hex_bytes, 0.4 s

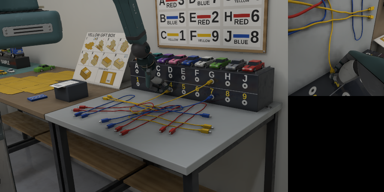R 77 371 1334, 81 57 14, -54 64 54, 0, tips 16 37 124, 16 58 125, 7 45 63. Base. Camera 407, -2 28 96, 100 7 0

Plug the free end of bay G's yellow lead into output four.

7A07ED8457D483A760FFF80E89B79982877A7A3800800800800800800
